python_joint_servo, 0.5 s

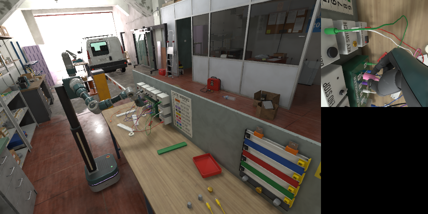R joints 23 61 3 75 76 -77 114, 587 -506 1167, 73 60 -34, -3 -46 -89, 2, tips 15 35 124, 16 59 125, 7 45 63, -10 43 56, -22 42 51. Torso joints 886. Base. Camera 87 -1814 1763, 40 80 -44, 86 -49 -11
arm.servo_j([0.396, 1.058, 0.052, 1.306, 1.318, -1.337, 1.987])
arm.gripper.move(0.002)
arm.move_thumb(0.015, 0.035, 0.124)
arm.move_index(0.016, 0.059, 0.125)
arm.move_middle(0.007, 0.045, 0.063)
arm.move_ring(-0.010, 0.043, 0.056)
arm.move_little(-0.022, 0.042, 0.051)
torso.move(0.886)
base.move(0.000, 0.000, 0.000)

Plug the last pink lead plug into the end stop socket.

arm.servo_j([0.877, 0.899, -0.224, 0.907, 1.229, -1.482, 1.720])
arm.gripper.move(0.000)
arm.move_thumb(0.017, 0.040, 0.123)
arm.move_index(0.017, 0.054, 0.124)
arm.move_ring(-0.010, 0.043, 0.057)
arm.move_little(-0.021, 0.042, 0.051)
